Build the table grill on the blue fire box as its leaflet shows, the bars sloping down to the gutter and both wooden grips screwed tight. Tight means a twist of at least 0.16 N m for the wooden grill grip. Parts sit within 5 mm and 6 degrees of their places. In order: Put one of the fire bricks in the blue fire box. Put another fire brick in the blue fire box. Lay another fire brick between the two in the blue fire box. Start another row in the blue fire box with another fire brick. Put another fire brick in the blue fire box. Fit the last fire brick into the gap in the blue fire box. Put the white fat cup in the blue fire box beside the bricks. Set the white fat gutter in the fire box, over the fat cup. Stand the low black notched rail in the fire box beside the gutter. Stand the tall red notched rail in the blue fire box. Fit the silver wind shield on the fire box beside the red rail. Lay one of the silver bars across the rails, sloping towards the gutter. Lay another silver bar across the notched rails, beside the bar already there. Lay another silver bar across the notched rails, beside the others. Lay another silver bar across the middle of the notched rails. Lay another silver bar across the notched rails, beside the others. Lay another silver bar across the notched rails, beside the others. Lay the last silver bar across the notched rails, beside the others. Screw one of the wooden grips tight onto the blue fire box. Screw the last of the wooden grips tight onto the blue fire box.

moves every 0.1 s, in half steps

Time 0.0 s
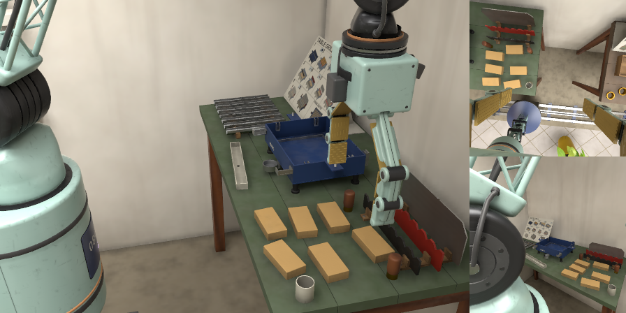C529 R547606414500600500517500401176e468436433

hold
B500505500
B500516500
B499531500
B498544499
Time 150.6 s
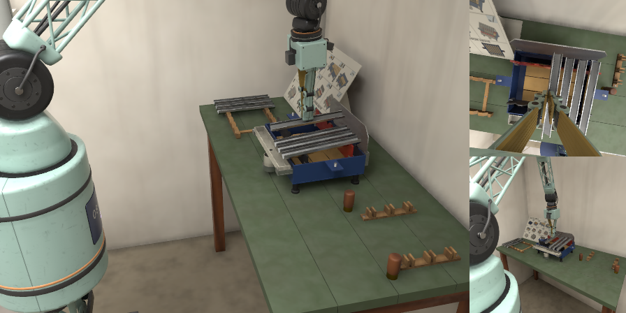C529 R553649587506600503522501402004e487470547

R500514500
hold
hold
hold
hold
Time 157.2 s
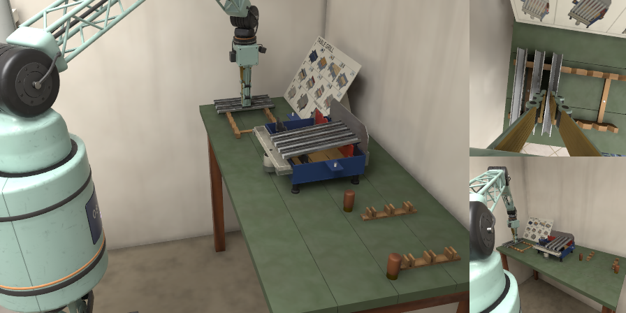C529 R507682699500600500520500402011e460528616

R500514500
hold
hold
hold
R500500500500500500489
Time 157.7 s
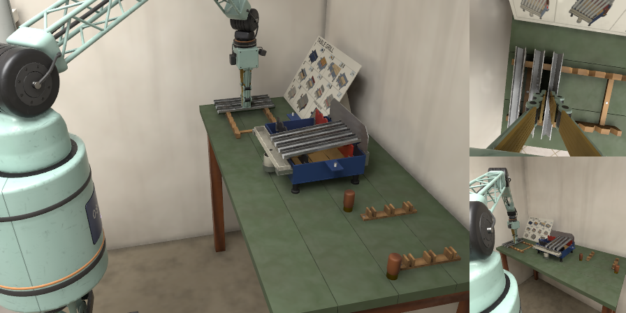C529 R507684699500600500520500402011e460529617

hold
hold
R499500502
hold
hold
R499498502
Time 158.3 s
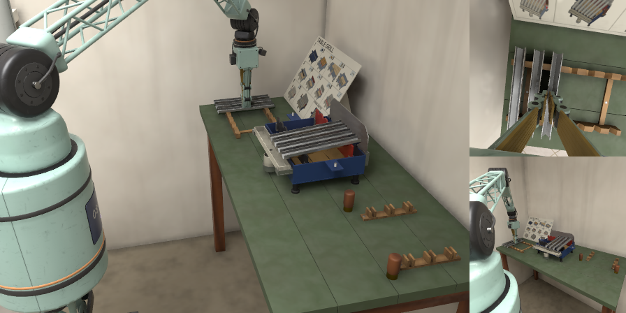C529 R507684699500600500520500402004e460529617

R500480500
R503458495
R512440472
R523432449
R530436428
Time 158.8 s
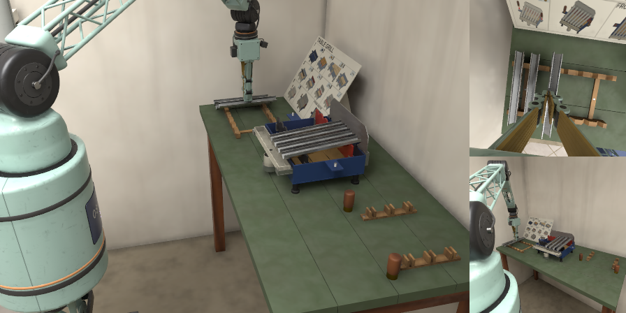C529 R509675695501600501520501402004e460517611

R536442414
R540454407
R542460404
R543464402
R542466400
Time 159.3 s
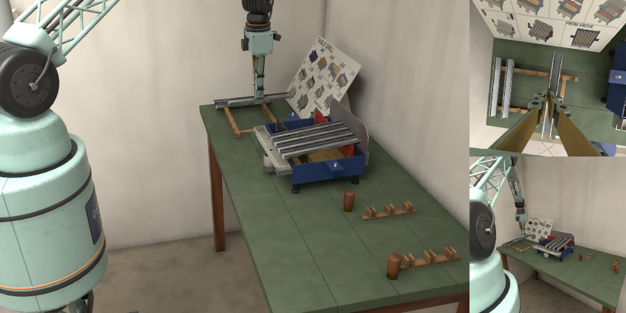C529 R520661668500600502520502402004e467497596

R543468402495498501500
R543468402
R543468402
R543468402
R541468401
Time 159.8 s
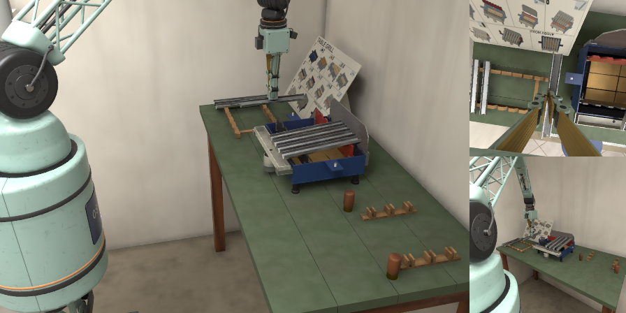C529 R531652642500600501521501402004e474484579

R541468401
R544468401
R545472402
R544478401497498498500
R541484401498498496500
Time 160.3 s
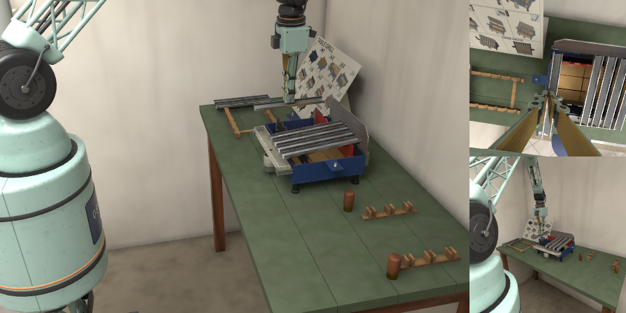C529 R543645615500600501522501402004e480474562

R541500406499500495500
R536516417498500492500
R524532447499500490500
R510534478499500490500
R503524495
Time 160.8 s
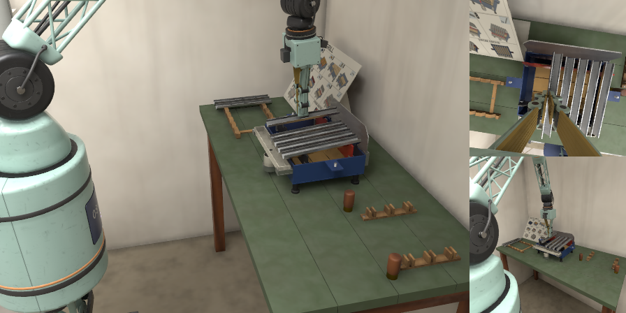C529 R551649597507600503522501402004e485472553

hold
hold
hold
hold
R502504501
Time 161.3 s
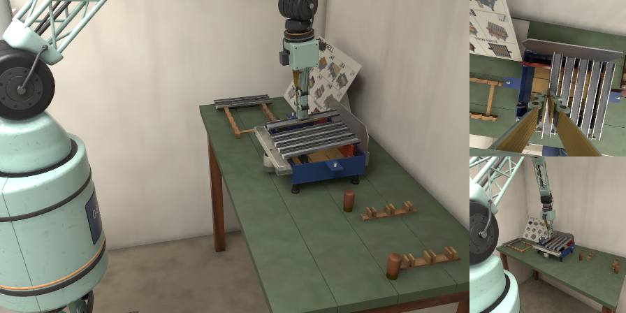C529 R550651597508600502522500402004e485473554

R502508501
R502510501
R500510500
R500510500501500498500
R500512500
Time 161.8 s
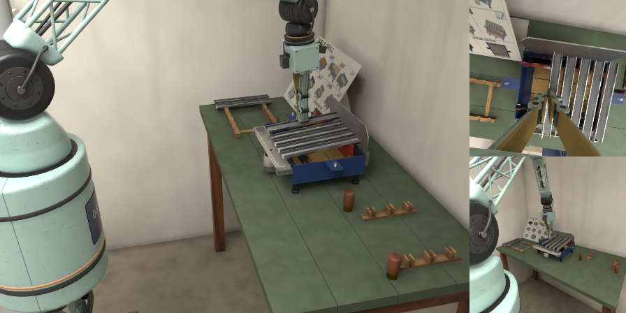C529 R551653597508600502522500402004e486475555

R498510499
R500510500
R500508500
R500508500
hold
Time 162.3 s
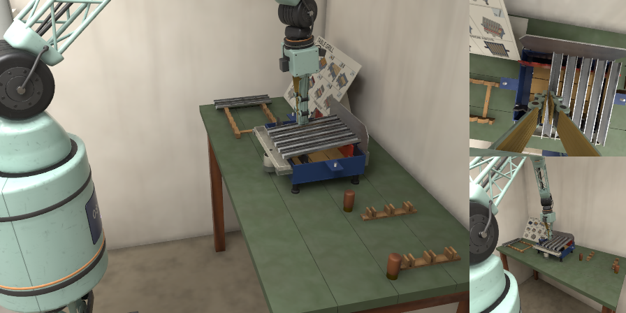C529 R551656597508600502522500402003e487476555

hold
hold
R499502502500500500510
R499502502500500500505
hold
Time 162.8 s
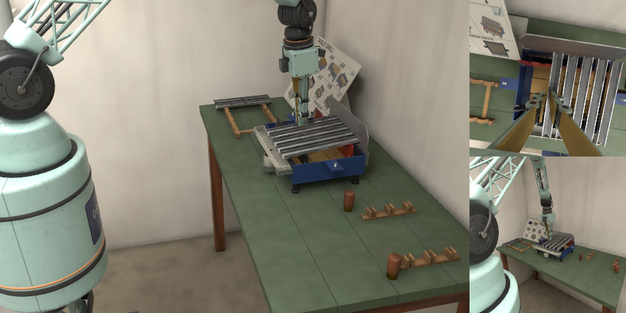C529 R551656597509600501522500402011e487476556

hold
R500494500
R500478504500500504500
R494466515498500511500
R481470545497500512500
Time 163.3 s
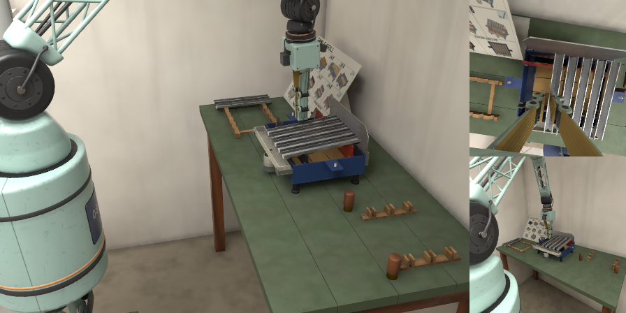C529 R550651599504600501522500402011e486475555

R471484574498500508500
R463498592497500505500
R461508595500500504500
R463516596
R461520595502502501500
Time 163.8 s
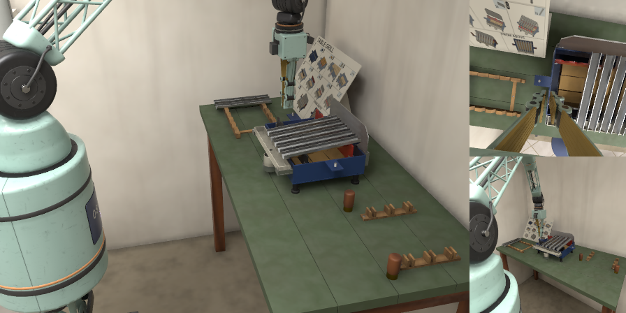C529 R540652624500600499521499402011e481480569

R460522597
R463522596
R462522594
R461522595
R461524595
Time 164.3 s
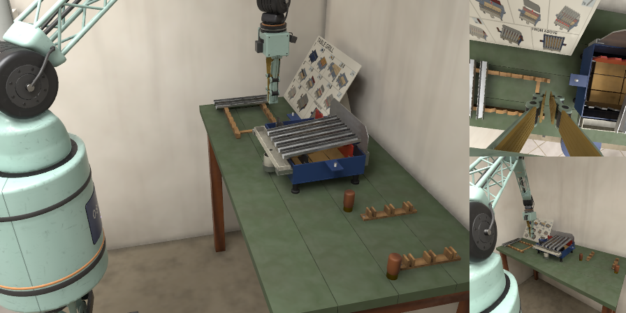C529 R529658650500600498521498402011e474491585

R463522596
R464522595
R464522595
R462524594
R461524595504502500500
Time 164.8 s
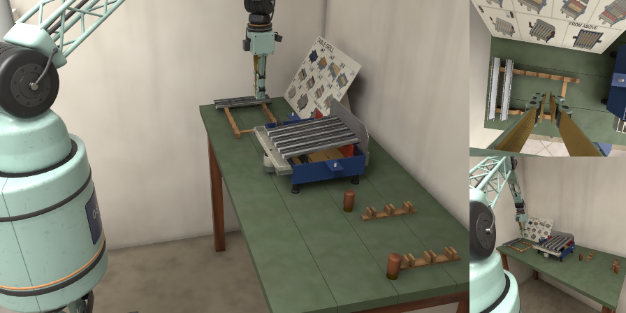C529 R519664676500600498521498402011e467504600

R463522596
R464524595
R462526594
R463528592
R467530589
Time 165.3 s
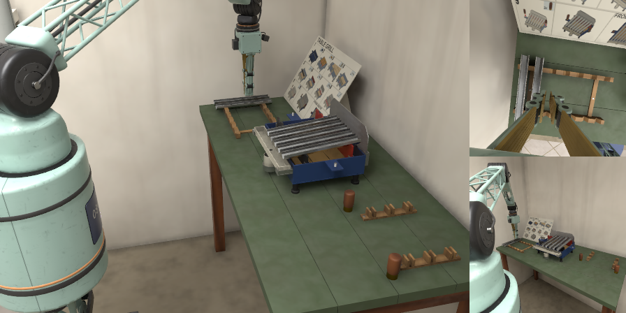C529 R509670701499600498520498402011e460522614

R472534576
R482532552
R490526529
R496514511
hold
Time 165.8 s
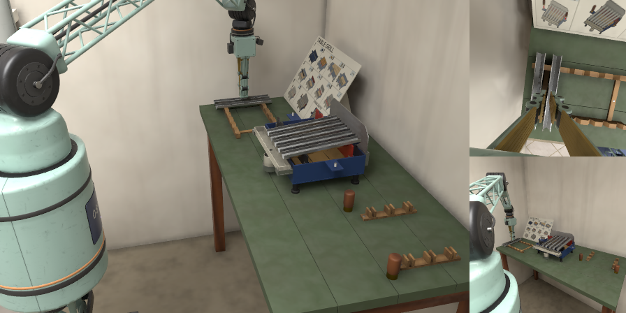C529 R505677711500600499520499402011e457535621

hold
hold
R500516500
R499532502
R499538502
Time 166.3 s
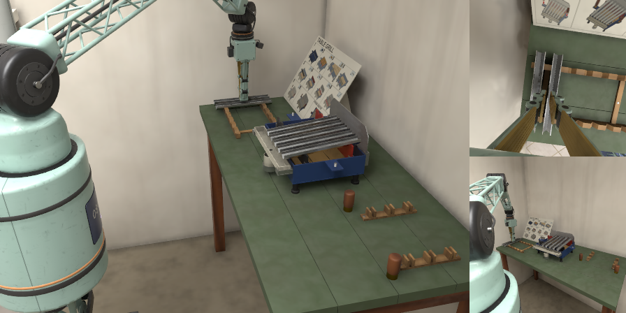C529 R505681711499600500520500402011e457537621

R501528503
R502512501
R500506500
hold
hold
R500502500500500500489
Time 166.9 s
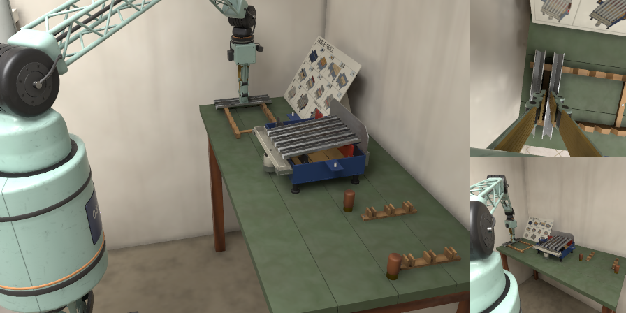C529 R505684711500600500520500402011e457539621

hold
hold
hold
hold
hold
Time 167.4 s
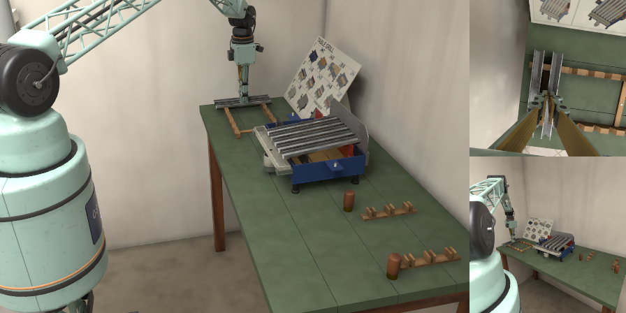C529 R505684711500600499520499402004e457539621

R499492502
R503474495
R511458474
R524450442
R533450420
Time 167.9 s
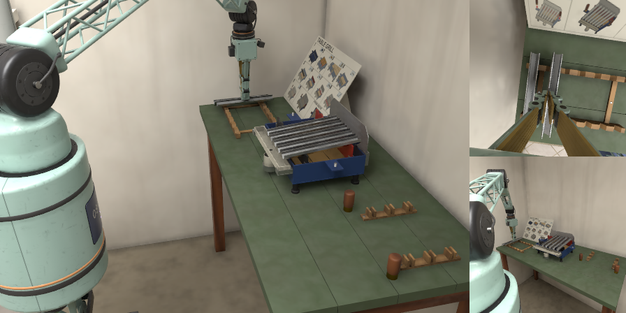C529 R507677705501600501520501402003e458528617

R539452409
R541456406
R542460404
R540460403
R540460403
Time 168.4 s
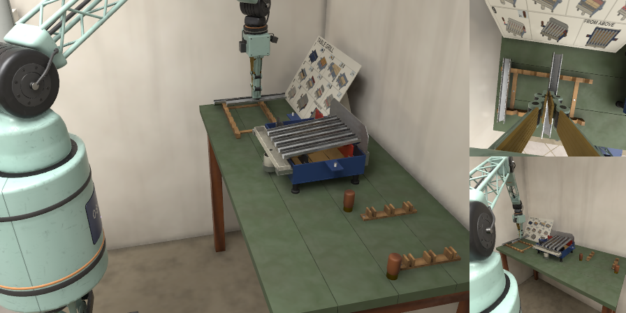C529 R518665679500600502520502402003e466506602

R540462403495498501500
R542462404
R542462404
R542462404
R542462404
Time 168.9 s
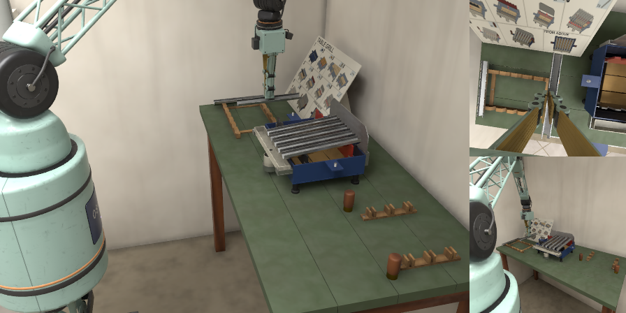C529 R529655653500600502521502402003e472490586

R542462404
R542462404496498500500
R542464404
R541468401
R542470400497500498500
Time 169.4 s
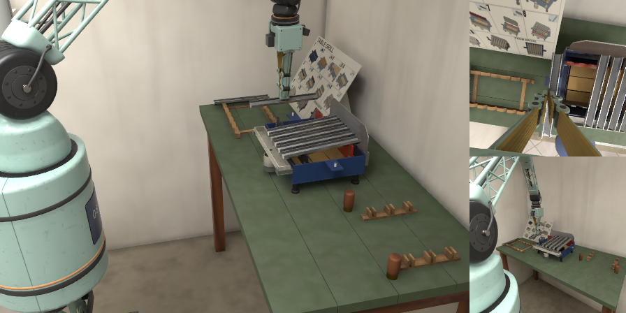C529 R540646627500600501522501402003e478478569

R542484404498500496500
R540502410500500493500
R531522430498500492500
R517532463499500490500
R506528490498500492500
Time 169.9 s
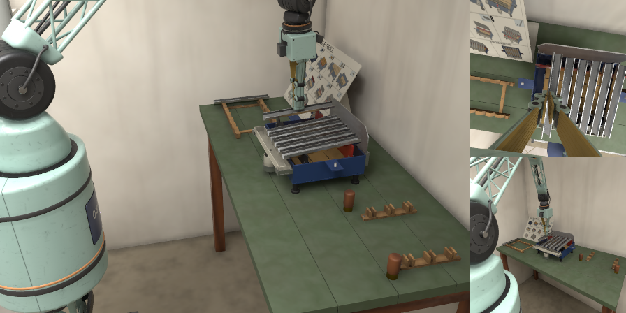C529 R548648607506600503522502402003e483473558

R503514499
hold
hold
hold
R500502500
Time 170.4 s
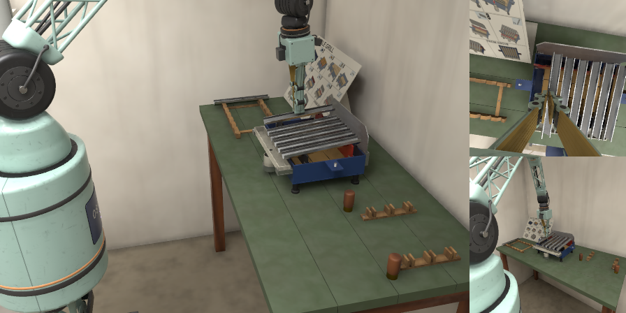C529 R549650607508600502522500402003e483474559

R500506500
R502510501
R500512500
R500512500
R500510500
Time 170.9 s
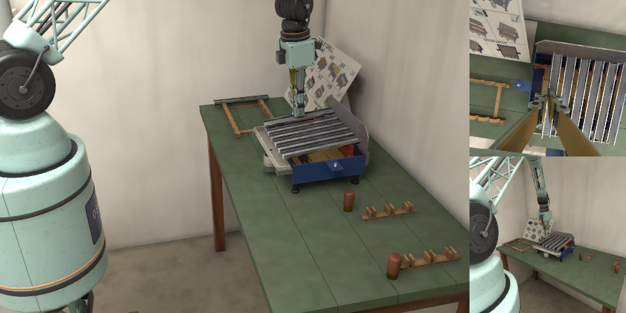C529 R549653607508600502522500402003e484476560

R500510500
R500510500
R500508500
R500508500
hold
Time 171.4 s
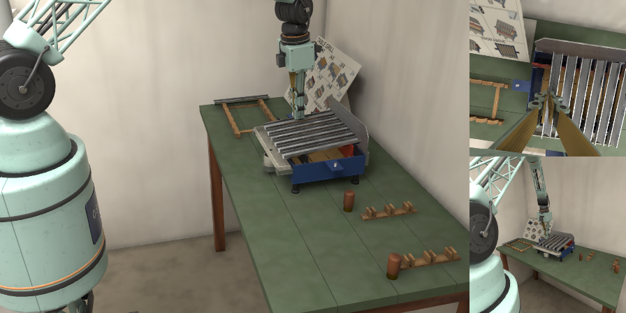C529 R549655606508600502522500402003e485478561

hold
hold
R499502502500500500510
R499502502500500500505
hold
hold
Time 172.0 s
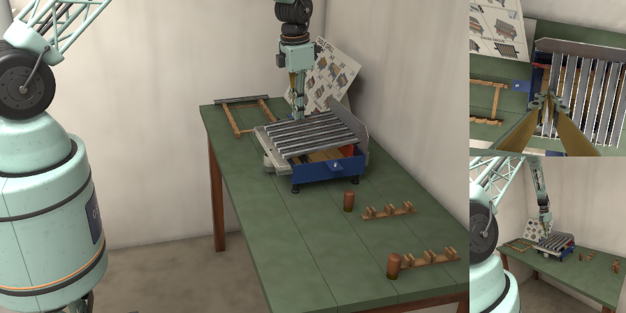C529 R549656607508600501522499402003e485478561

hold
hold
R500496500
R499478502500500504500
R495466513499500509500
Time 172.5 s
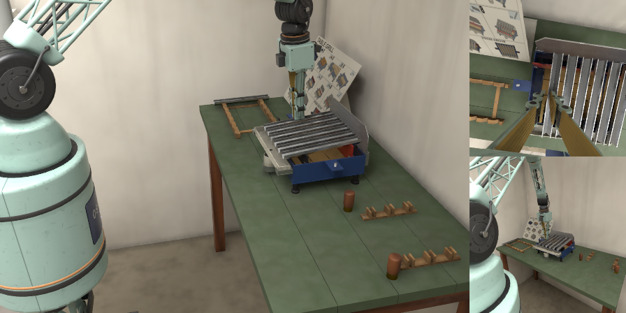C529 R549654607507600501522500402011e484477561

R484468544498500511500
R471482574497500510500
R462498594
R462510598
R462518598501502503500
